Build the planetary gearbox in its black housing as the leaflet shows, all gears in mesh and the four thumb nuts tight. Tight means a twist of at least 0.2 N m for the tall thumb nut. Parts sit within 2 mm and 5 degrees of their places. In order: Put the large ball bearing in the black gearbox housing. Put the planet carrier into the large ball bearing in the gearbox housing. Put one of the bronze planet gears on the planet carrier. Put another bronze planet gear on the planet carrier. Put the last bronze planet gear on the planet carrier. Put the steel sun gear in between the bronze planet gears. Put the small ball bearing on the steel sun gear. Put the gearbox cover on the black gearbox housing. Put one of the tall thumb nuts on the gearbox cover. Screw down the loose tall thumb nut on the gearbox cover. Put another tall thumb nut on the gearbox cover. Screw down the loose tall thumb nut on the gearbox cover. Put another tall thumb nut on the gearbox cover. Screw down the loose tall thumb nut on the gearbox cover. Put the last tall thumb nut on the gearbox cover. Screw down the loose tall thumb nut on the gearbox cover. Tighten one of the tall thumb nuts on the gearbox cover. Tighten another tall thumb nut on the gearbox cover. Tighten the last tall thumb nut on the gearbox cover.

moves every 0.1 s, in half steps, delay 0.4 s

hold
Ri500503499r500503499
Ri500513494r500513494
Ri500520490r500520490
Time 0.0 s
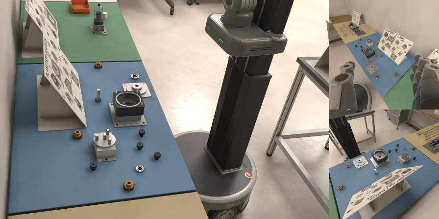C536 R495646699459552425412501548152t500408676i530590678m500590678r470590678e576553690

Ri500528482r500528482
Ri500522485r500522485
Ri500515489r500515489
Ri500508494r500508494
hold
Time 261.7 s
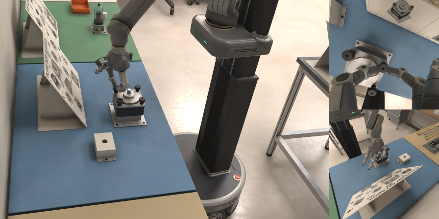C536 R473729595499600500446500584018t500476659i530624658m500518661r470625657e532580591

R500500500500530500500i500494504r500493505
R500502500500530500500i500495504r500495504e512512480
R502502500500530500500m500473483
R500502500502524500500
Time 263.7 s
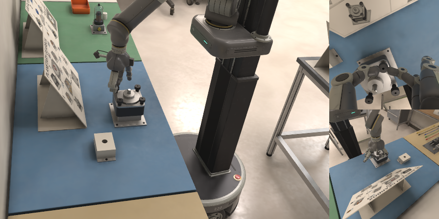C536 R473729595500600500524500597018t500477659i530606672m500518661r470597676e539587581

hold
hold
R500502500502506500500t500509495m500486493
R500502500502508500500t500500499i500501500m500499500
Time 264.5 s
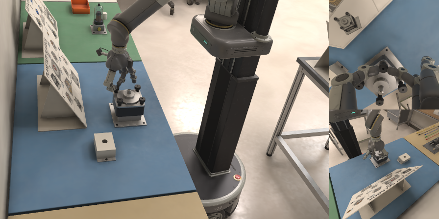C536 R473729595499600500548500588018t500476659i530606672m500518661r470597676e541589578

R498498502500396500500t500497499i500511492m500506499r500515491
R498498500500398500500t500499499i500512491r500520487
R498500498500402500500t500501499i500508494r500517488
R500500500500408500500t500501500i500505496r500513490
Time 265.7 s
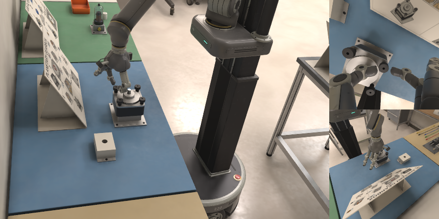C536 R473729595500600501439499580031t500472658i530619662m500526660r470623658e532580592

R500500500500506500500
R502500500500508500500m500495500
R500500500500506500500t500503500m500495500
R500500500500506500500t500503500m500495500
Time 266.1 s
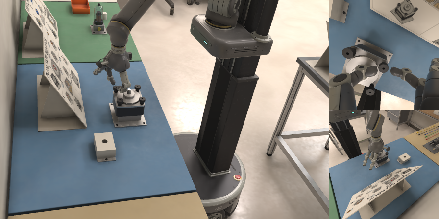C536 R473729595500600501440499580031t500472658i530623658m500526660r470624657e532580592

R500500500500506500500t500503500m500495500
R500500500500508502500t500499500m500499500
R500500500500510500500t500505497i500502498m500490495r500497502
R500502500500516500500t500511493i500499501m500482489r500494505
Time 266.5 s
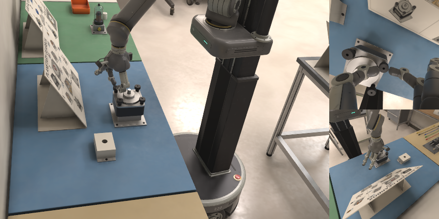C536 R473729595500600501444499583020t500476658i530621661m500520660r470625657e532581591

R500502500500524500500t500515490i500495504m500475484r500493506
R502500500500528500500t500515491i500493505r500492506e509508485
R500500500500530500500t500516491i500492506m500474485r500492506
R500500500500530500500i500492506r500492506
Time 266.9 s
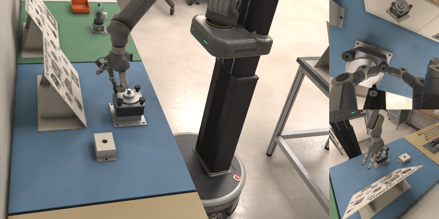C536 R473729595500600501448499586019t500477659i530620661m500519661r470624657e533581590

R500500500500530500500i500492505r500492505
R502500500500530500500i500495503r500492505
R500500500500530502500i500498501m500475484r500492505
R500502500500526502500t500517490i500496502r500492505
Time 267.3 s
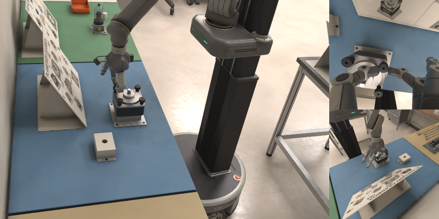C536 R473729595500600501466499594018t500477658i530613666m500519660r470615665e534582588

R500502500500520500500r500492505
R502502500500514500500
R500502500500512500500i500496502
R500502500500512500500
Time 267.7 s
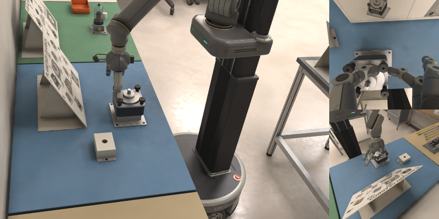C536 R473729595499600500490500599018t500477659i530606671m500518661r470605671e536584585

R500502500500512500500i500496502
R502502500500512500500
R502502500500512500500i500497501r500500499
R500502500500512500500
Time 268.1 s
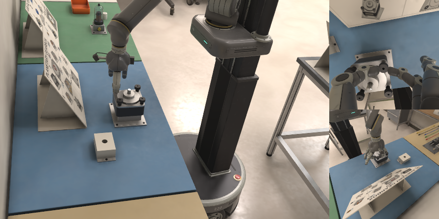C536 R473729595500600500498500600018t500477659i530602673m500518661r470598675e537584584

R500502500500512498500i500497501
R500502500500512498500i500497501r500497501
R500502500502512500500
R500502500502516500500
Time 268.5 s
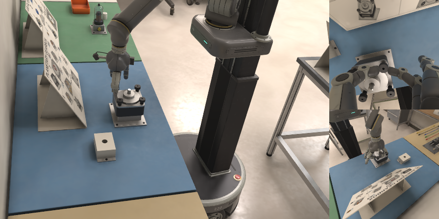C536 R473729595499600500506500600018t500477659i530598675m500518661r470598676e537585583

R502502500500524500500
R500502502500530500500
R500500502500530500500
R500500502500530500500
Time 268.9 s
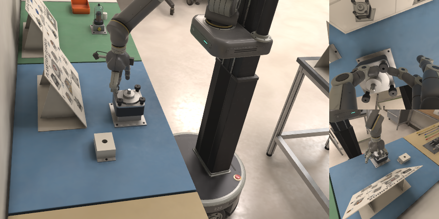C536 R473729595500600500514500599018t500477659i530595676m500518661r470596676e538586582

R500502502500532500500e511516482
R500502502500526500500
hold
hold
